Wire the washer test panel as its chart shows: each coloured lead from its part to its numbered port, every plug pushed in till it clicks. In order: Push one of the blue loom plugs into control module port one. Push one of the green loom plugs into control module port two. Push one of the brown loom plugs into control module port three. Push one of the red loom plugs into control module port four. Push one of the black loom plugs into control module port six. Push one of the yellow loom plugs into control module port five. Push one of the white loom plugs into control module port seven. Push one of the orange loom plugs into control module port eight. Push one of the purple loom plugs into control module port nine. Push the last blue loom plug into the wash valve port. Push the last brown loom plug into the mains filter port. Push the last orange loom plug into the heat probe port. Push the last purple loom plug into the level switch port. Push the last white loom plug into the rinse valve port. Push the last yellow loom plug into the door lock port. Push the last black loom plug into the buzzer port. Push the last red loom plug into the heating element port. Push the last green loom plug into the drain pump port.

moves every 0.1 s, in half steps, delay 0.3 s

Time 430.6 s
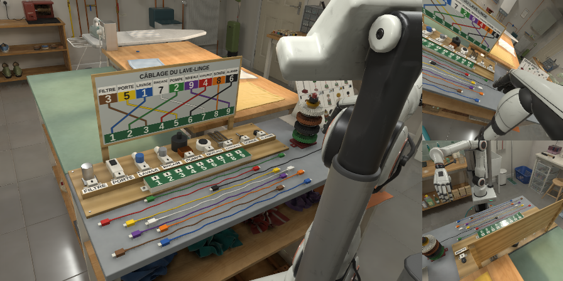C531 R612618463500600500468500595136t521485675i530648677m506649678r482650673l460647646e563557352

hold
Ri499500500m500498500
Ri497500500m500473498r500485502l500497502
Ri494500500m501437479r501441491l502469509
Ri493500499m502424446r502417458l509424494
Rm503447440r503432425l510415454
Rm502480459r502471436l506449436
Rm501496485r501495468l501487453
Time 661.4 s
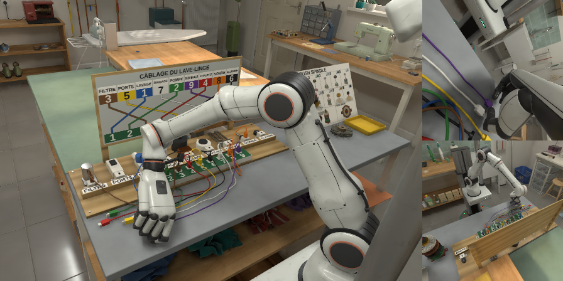C531 R464680414459590486555512417010t524544655i525589657m509562605r486557594l469555584e545562405

R508500491i500496501
Ri500496501
Ri500496501
Ri501495500m500500501
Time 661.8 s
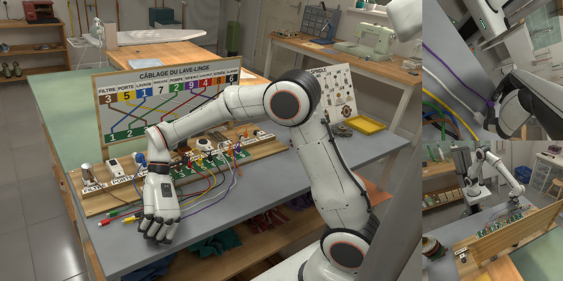C531 R467680413459590486554512417007t524544655i526582656m509562605r486557594l469555584e547560403

Ri501495500
Rt500504499i500499499
Rt500508498i500498498m500500498r500501497l501501498
Rt501510497i501495497m500499495r500500496l501501496
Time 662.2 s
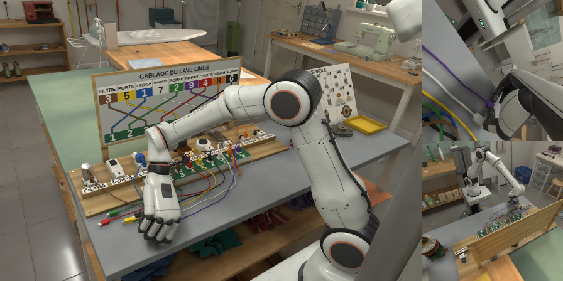C531 R467680412459590486555512417006t524543655i526578657m509562605r486557594l469555584e548560403

Ri501494497r500500496
Ri501493497m500500495r500500496l501501496
R503498500m500500495r500500496l501501497
R506486500500492500500r500500496l501501497
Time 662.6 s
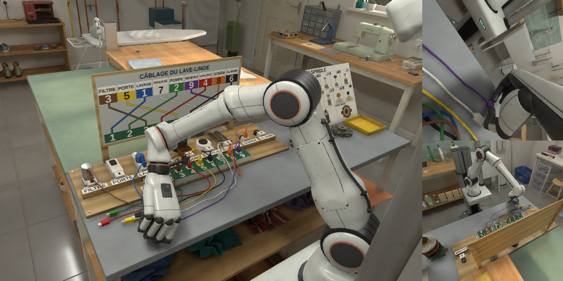C531 R467680412459590486555512417002t525546654i526578657m509561602r486557591l470556581e548560403

R511474500500480500500t500506498m500500496r500501496l500501497
R518476501499464499500i501494497m500500496r500501496l500501497
R524488501497450497500m500500496r499501496l500501497
R525496500499442496500t500507497i501493496m500501496r499501497l500501497
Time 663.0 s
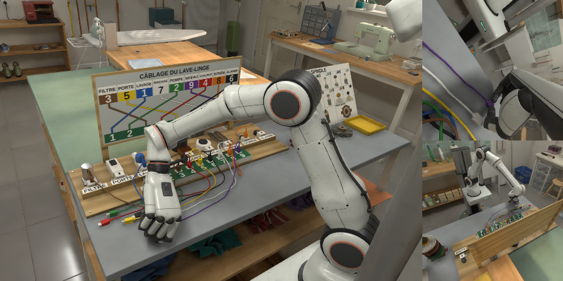C531 R468679412460590484558512420002t525546654i526578657m509561596r486557586l470557577e548560403

R527496501499440496500r499501497
R527496501500442494500m500502498r500502498
R528496500500440494500m500502498l500500499
R527496498500440494500r500502499
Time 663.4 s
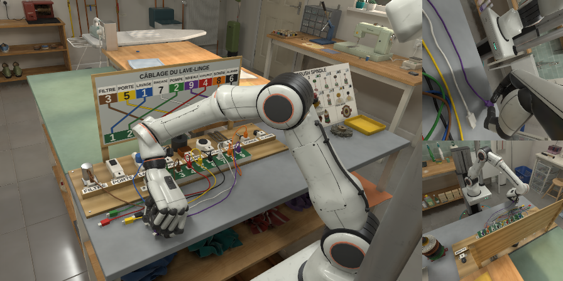C531 R474676411470590469585510448002t524546655i526577657m509562591r486558581l469559573e544562403

R527496498501442493500
R528496500503440494500
R528496500503440494500
R530494501503440494500
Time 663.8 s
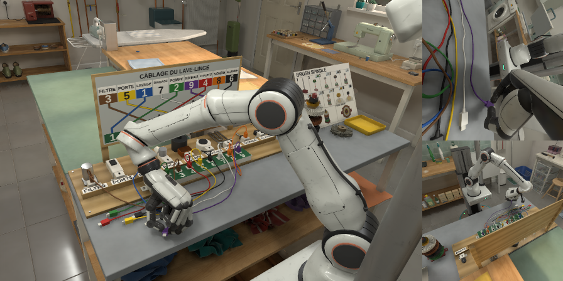C531 R480675411486590459598508484003t524546655i526577657m509564589r486560580l469559572e540565401

R528496502503440494500
R528498508504440496500
R533500512504440496500
R534500517504440496500
